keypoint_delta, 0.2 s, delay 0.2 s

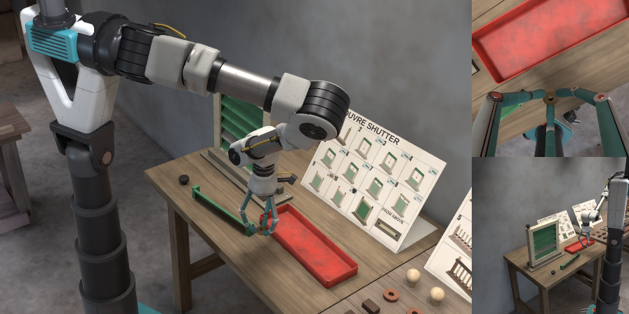R 78 1123 1286, 0 100 -1, -40 -1 -91, 21, tips 0 -16 198, 14 9 198, -15 9 199. Base. Camera 1206, 0 56 83, 100 0 0

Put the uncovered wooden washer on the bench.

R493566483494499488506500514t500513496i481490492m522488491 B500500500
